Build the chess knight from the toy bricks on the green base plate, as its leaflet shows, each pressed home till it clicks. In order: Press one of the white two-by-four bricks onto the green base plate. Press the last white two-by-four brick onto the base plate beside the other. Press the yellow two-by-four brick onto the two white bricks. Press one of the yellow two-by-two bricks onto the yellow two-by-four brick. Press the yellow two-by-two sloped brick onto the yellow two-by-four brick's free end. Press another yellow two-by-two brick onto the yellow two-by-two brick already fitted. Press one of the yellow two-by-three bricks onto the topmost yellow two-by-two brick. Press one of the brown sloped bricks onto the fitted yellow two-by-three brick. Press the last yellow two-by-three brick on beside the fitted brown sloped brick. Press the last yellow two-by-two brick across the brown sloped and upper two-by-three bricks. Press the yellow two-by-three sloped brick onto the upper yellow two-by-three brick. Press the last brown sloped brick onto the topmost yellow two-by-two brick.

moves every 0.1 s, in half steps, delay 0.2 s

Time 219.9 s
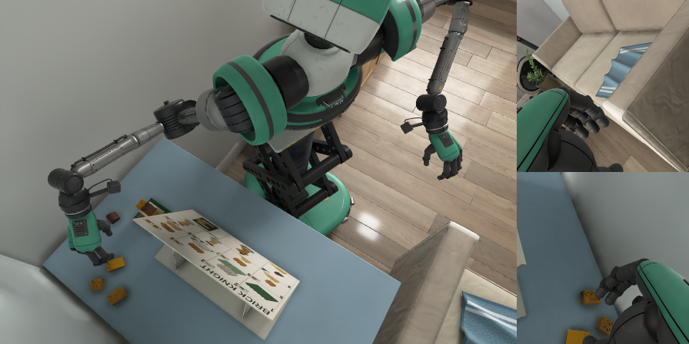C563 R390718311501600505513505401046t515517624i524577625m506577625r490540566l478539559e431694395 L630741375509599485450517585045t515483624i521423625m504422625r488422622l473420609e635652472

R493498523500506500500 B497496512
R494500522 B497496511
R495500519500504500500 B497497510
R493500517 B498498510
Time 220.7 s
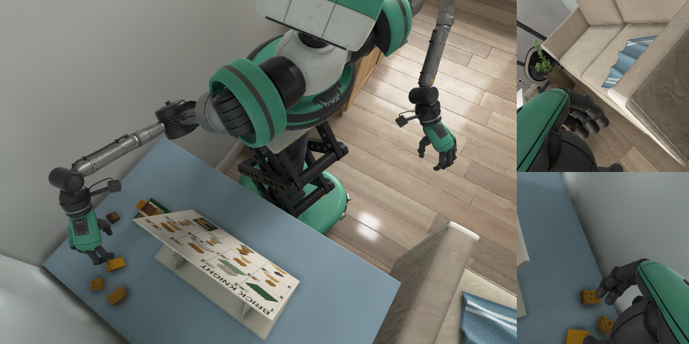C563 R390718311501600504512504401046t515517624i524577625m506577625r490540566l478539559e432694394 L628741382510599486445517582045t515483624i521423625m504422625r488422622l473420609e627652479

R498500505 B499499503
hold
R501500502
hold
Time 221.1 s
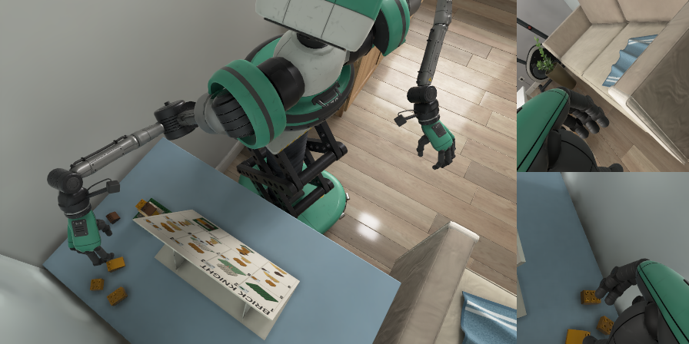C563 R389718311502600505513505401046t515517624i524577625m506577625r490540566l478539559e431694394 L628741383510599486444517581045t515483624i521423625m504422625r488422622l473420609e626652480

R500500500
hold
hold
hold
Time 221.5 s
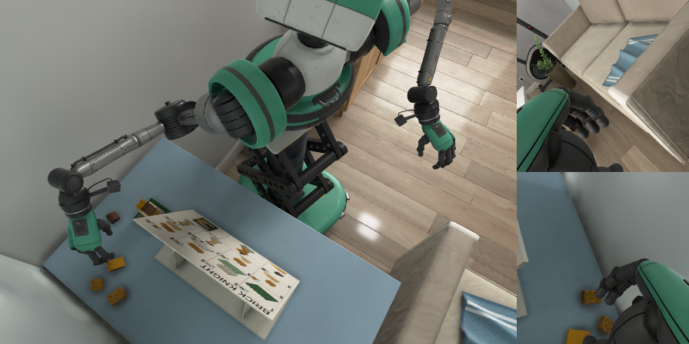C563 R389718311502600505513505401046t515517624i524577625m506577625r490540566l478539559e432694394 L628741383510599486444517581045t515483624i521423625m504422625r488422622l473420609e626652480

R498514487500494500500
R495532473498488501500
R490556454498476501500
R487574439496466502500
R485582431496458500500
